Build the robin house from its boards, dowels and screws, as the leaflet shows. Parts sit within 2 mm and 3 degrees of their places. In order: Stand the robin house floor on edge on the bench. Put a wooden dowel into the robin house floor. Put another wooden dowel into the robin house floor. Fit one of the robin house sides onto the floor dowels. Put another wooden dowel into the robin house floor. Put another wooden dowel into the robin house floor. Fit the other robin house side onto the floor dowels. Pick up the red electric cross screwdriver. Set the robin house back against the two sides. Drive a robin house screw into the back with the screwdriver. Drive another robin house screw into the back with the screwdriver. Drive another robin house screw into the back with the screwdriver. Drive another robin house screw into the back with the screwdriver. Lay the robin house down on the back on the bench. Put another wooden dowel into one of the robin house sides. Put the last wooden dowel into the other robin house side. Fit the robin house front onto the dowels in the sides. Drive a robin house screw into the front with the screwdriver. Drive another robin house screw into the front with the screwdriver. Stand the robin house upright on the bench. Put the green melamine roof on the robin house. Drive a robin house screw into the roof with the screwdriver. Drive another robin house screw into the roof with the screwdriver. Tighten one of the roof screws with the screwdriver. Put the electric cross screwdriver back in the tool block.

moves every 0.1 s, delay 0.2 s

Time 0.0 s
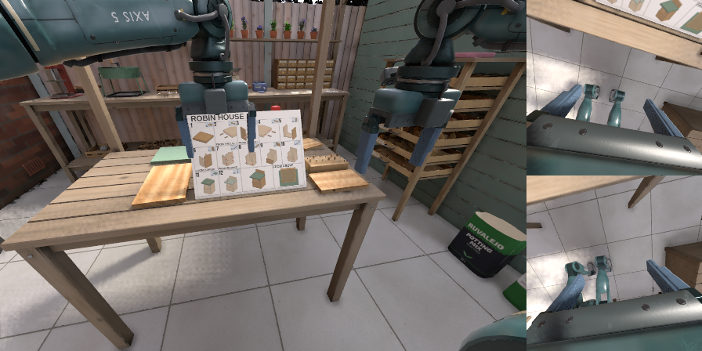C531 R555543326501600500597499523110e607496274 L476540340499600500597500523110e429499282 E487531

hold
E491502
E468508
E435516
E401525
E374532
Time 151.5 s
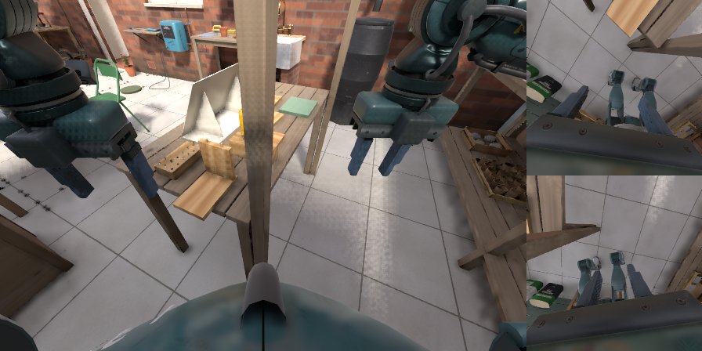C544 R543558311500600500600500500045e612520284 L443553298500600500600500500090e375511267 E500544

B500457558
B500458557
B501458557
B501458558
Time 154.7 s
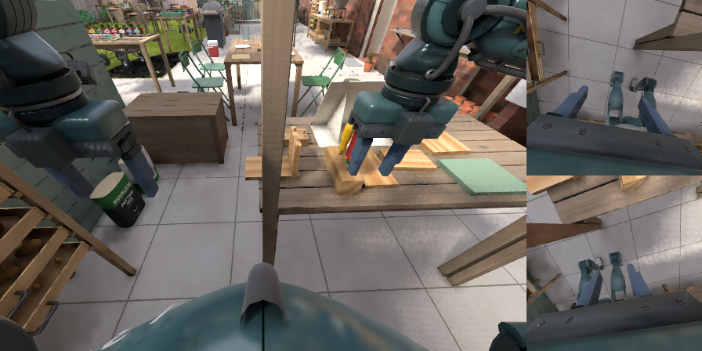C544 R543558311500600500600500500045e611520284 L443553298500600500600500500090e375511267 E500544

B500492512
B500493509
B500495506
B500497504
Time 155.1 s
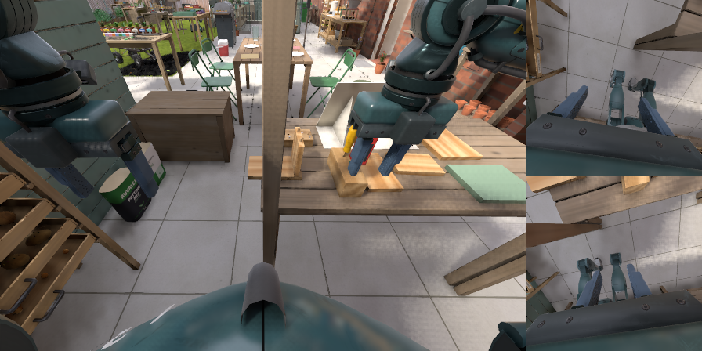C544 R543558311500600500600500500045e611520284 L443553298500600500600500500090e375511267 E500544

hold
hold
hold
hold
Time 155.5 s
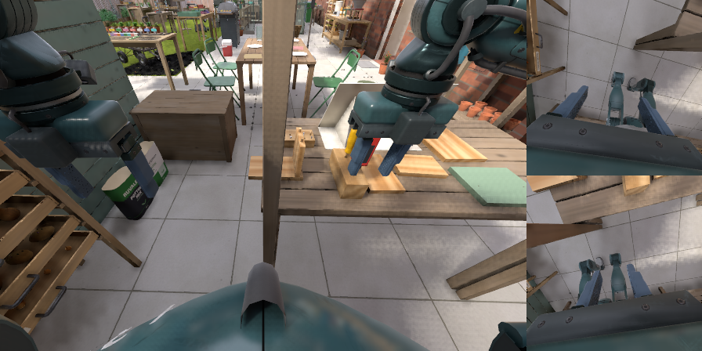C544 R543558311500600500600500500045e611520284 L443553298500600500600500500090e375511267 E500544

R505500504502502502515
R511501510503504504500
R520503517506506506500
R527506524508508508500
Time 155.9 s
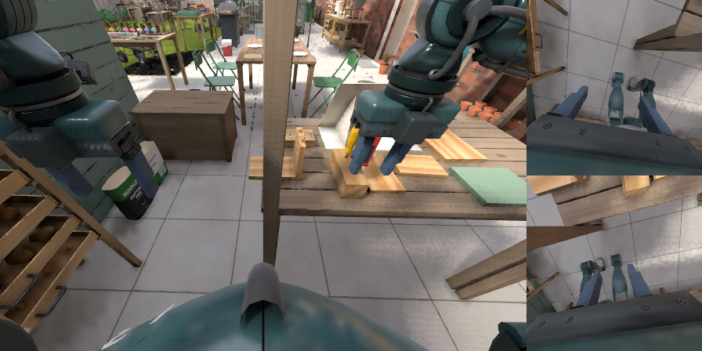C544 R545558313498600501600502498050e612520283 L443553298500600500600500500090e375511267 E500544

R533512529508510509500
R536518531508510509500
R536524530508508507500
R536528530508507506500
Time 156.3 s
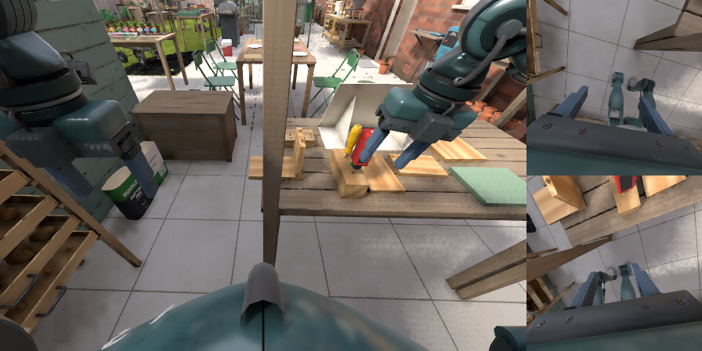C544 R556561323487598512598515487060e620526274 L443553298500600500600500500090e375511267 E500544

R536529529507505504500
R537531530508504501500
R536531529508503499500
R536532529508501497500
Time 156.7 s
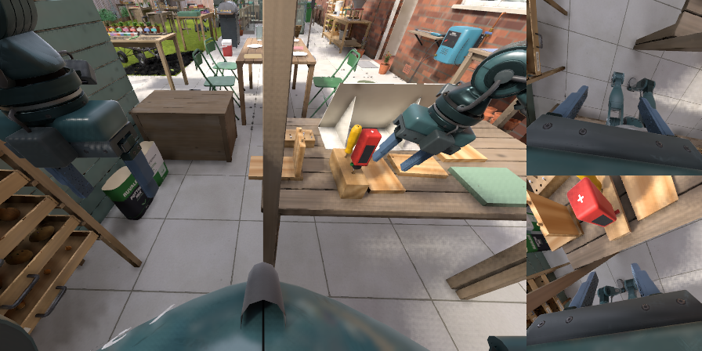C544 R571573336480595524595525480060e626534264 L443553298500600500600500500090e375511267 E500544

R536533528508499495500
R534535526508498493500e501505500
R533538524507496490500e499505504
R530539522505493488500e497506508
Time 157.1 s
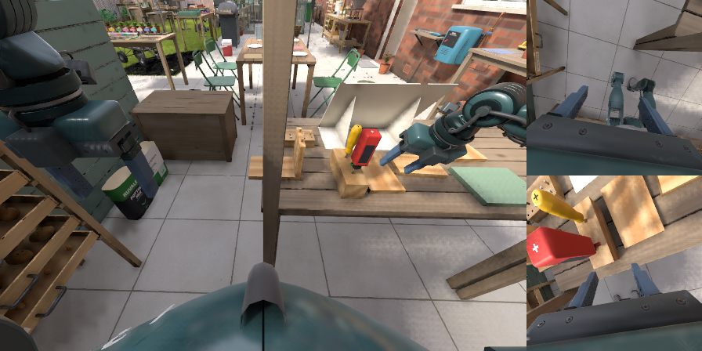C544 R586587348485593535596522483060e628538261 L443553298500600500600500500090e375511267 E500544

R526538520504492488500e496507510
R521534517503492488500
R515526512502493490500
R509516508502495494500
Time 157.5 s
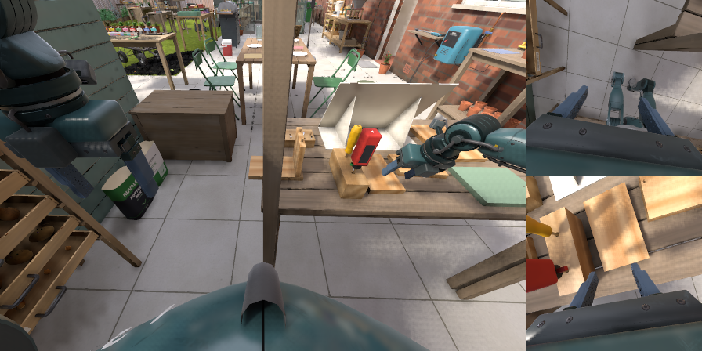C544 R598603357496591541599508493060e627540264 L443553298500600500600500500090e375511267 E500544

R504507504501498497500
hold
hold
hold
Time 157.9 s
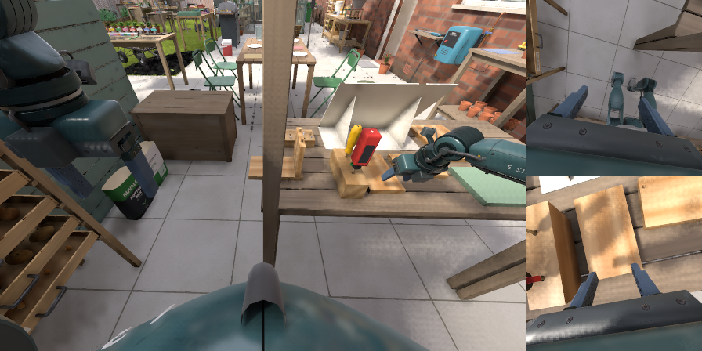C544 R602609360501591542600500499060e625542267 L443553298500600500600500500090e375511267 E500544

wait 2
B501497502
B502492506
B503485510
B504479514
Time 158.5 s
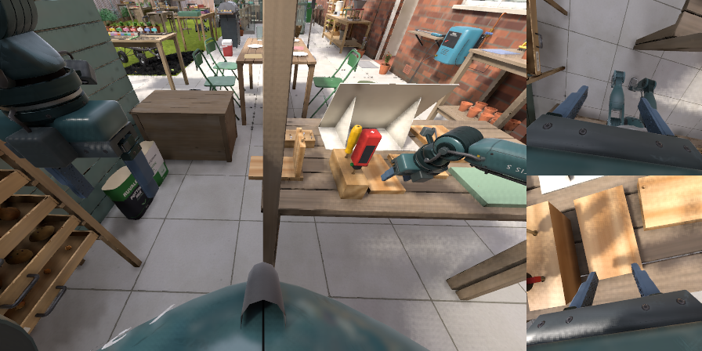C544 R602609360501591542600500499060e625542267 L443553298500600500600500500090e375511267 E500544

B506474518
B507470521
B508467523
B508465525
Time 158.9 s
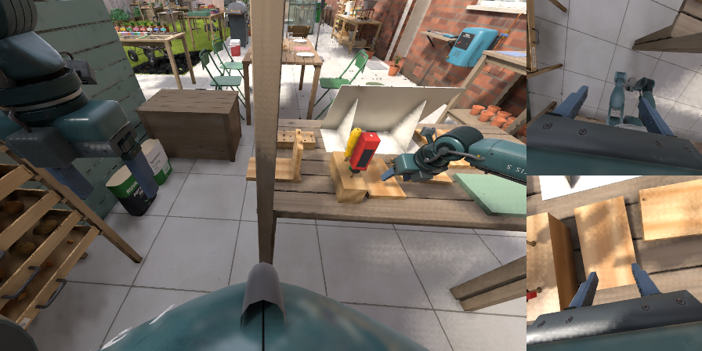C544 R602609360501591542600500499060e624542266 L443553298500600500600500500090e374511268 E500544

B509464525
B509464524
B509464524
B507468523
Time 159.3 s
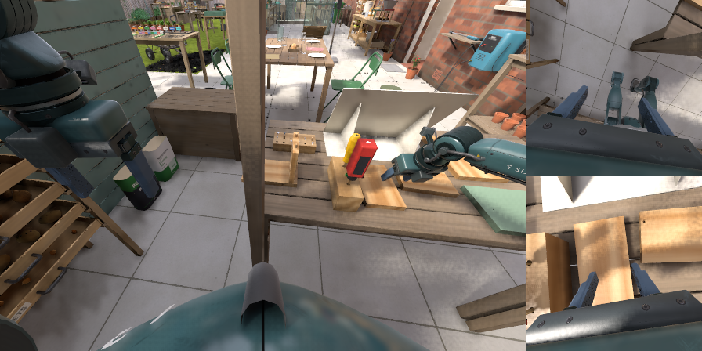C544 R602609360501591542600500499060e624542266 L443553298500600500600500500090e373511268 E500544

B506471521
B506475518
B505480514
B503485510
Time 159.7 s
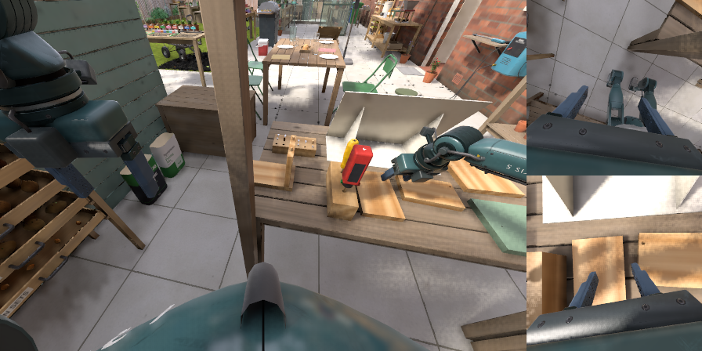C544 R602609360501591542600500499060e624542266 L443553298500600500600500500090e374511268 E500544

B502492506
hold
hold
hold
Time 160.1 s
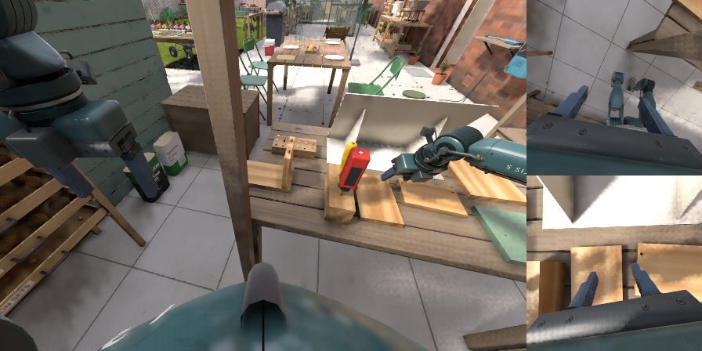C544 R601609360501591542600500499060e625542267 L443553298500600500600500500090e375511267 E500544

hold
hold
hold
hold
R498501503497501500522
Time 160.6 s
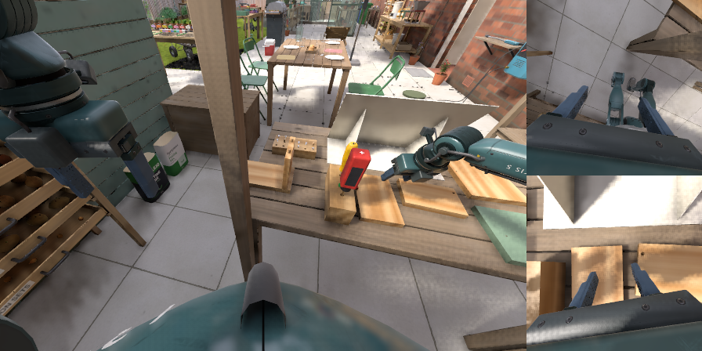C544 R602609360501591542600500499060e625542267 L443553298500600500600500500090e375511267 E500544

R495501508492503501500
R489501514486506502500
R485502519481508503500
R483505521479509503500
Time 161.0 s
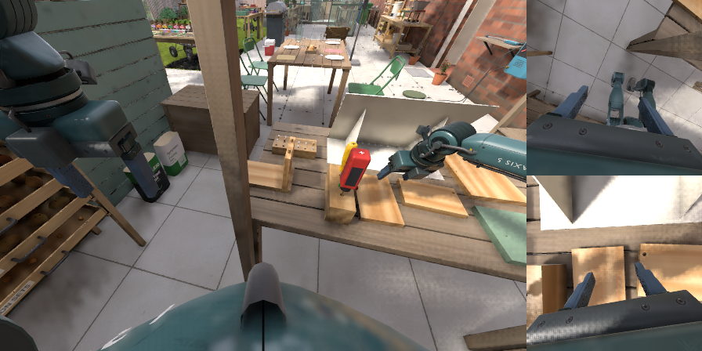C544 R600609362501594535600500496076e623542271 L443553298500600500600500500090e375511267 E500544

R484507520480509502500
R487512515484507502500
R492515509490504501500
R498515504496502500500
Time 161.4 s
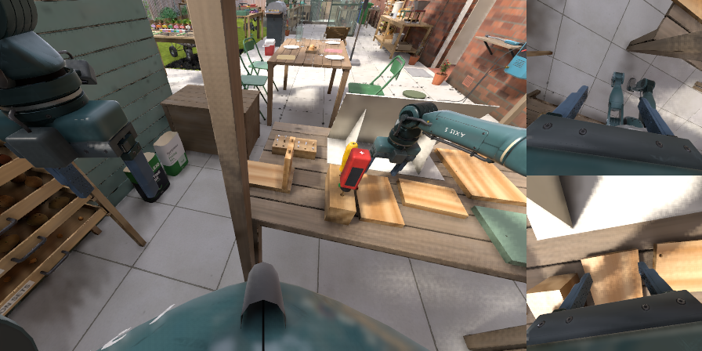C544 R594611370501600506599501483082e608544291 L443553298500600500600500500090e375511267 E500544

R500511502499501500500
R501506500
hold
hold
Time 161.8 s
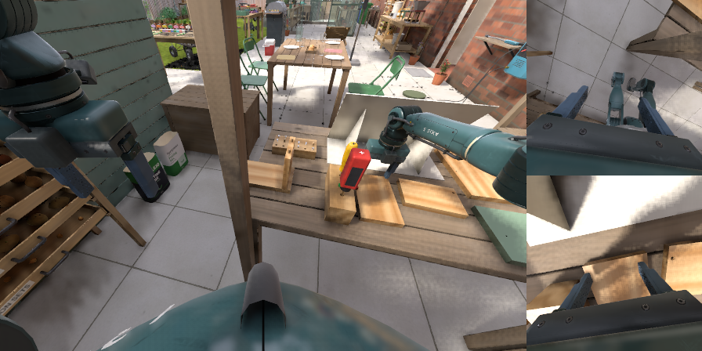C544 R592617372500600500598500481082e599547298 L443553298500600500600500500090e375511267 E500544

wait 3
R501500501
hold
R500500500
hold
